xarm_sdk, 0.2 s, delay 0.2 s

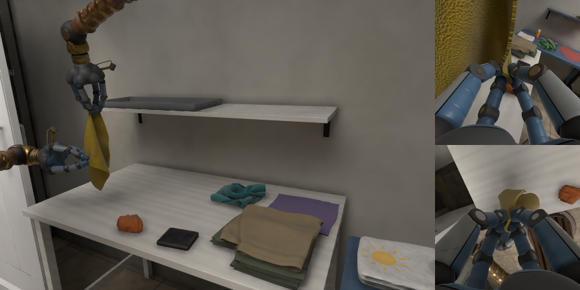R 624 125 409, 23 11 -97, -88 -40 -25, 2, tips 0 -11 179, 12 3 180, 1 11 183, -13 -5 181. L 545 118 223, 34 -94 -7, -42 -23 88, 1, tips 0 12 181, 14 -2 181, 2 -9 183, -12 2 180. Base. Camera -153 -836 545, 85 46 -25, 47 -88 -3
right.set_servo_cartesian([624.0, 124.6, 409.5, -165.4, 0.2, -65.7])
right.set_gripper_position(8)
right.move_thumb(0.0, -10.5, 179.4)
right.move_index(12.2, 2.6, 179.9)
right.move_middle(1.3, 10.8, 183.3)
right.move_ring(-12.5, -4.9, 181.3)
left.set_servo_cartesian([545.5, 117.7, 222.9, 94.9, -28.2, 17.9])
left.set_gripper_position(6)
left.move_thumb(0.0, 12.3, 180.5)
left.move_index(13.9, -1.7, 180.5)
left.move_middle(1.8, -8.7, 183.2)
left.move_ring(-12.0, 2.4, 180.5)
base.move(0.0, 0.0, 0.0)

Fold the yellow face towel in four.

right.set_servo_cartesian([624.0, 124.6, 409.7, -165.4, 0.2, -65.6])
right.set_gripper_position(0)
right.move_thumb(0.0, 6.6, 169.1)
right.move_index(-13.4, -0.3, 163.0)
right.move_middle(0.2, -20.1, 164.3)
right.move_ring(15.3, -0.3, 162.6)
left.set_gripper_position(0)
left.move_thumb(0.0, -7.4, 168.3)
left.move_index(-13.2, 0.1, 163.5)
left.move_middle(-0.4, 22.4, 164.5)
left.move_ring(15.4, 0.3, 163.0)
base.move(-0.2, 0.1, 0.0)
